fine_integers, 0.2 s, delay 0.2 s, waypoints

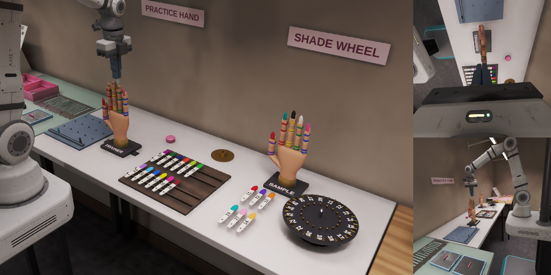R 498 56 1094, 0 0 -100, 100 1 0, 1. Base. Camera -358 -896 1558, 72 49 -49, 58 -82 4
49844,5563,109417,22113,22234,-18,121,0,0,0

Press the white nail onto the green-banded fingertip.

49842,5507,107684,22094,22285,11,22,19,0,0
